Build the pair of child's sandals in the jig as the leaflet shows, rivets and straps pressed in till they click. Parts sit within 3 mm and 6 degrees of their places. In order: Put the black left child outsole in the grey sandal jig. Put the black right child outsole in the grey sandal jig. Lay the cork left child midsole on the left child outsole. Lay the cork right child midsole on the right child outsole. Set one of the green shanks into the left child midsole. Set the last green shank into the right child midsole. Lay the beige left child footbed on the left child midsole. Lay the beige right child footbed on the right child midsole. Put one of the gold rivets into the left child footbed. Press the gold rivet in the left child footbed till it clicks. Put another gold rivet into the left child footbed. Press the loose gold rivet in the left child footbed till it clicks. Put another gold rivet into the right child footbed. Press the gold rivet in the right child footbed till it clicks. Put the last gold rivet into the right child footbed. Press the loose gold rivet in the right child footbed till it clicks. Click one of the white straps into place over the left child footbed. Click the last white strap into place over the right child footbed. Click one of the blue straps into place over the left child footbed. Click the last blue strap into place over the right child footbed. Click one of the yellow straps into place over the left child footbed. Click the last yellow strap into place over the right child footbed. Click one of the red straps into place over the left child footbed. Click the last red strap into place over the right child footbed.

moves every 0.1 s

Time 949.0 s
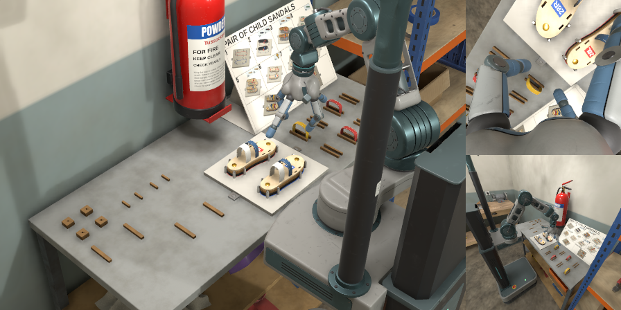C539 R548785640497600497427500568064t500459658i624500639m500542657r376500639e579678589

R516506549
R512513541500501500500
R507519525500501500500
R502521509
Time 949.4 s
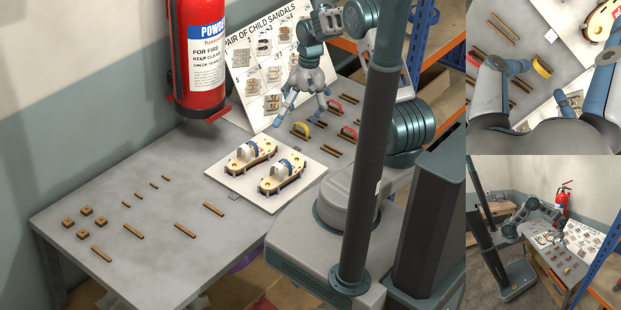C539 R552791655496600495427500569064t500459658i624500639m500542657r376500638e579685602

R500513501
R499504499
hold
hold
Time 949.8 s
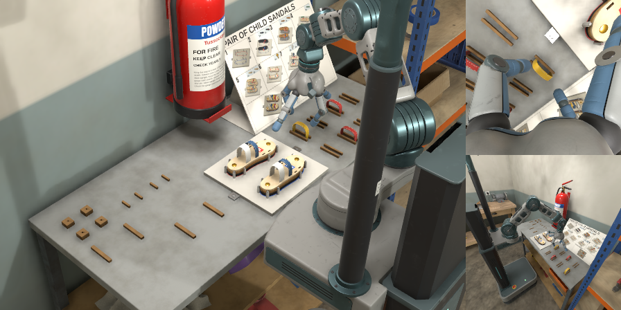C539 R552794655496600496427500569064t500459658i624500639m500542657r376500638e578687604

R499509499
R499517499500499499500
R499520499
R499517499
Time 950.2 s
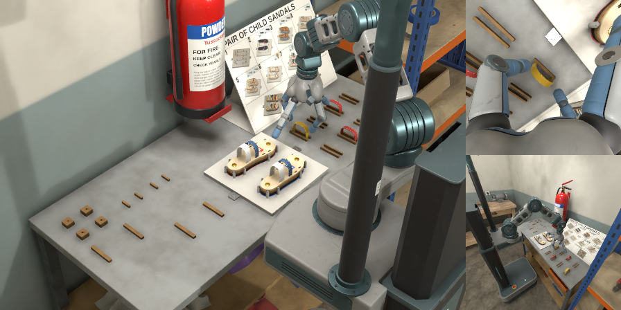C539 R552800655497600496427500568064t500459658i624500639m500542657r376500638e576689606

R500514499
R501511500
R501507500
hold
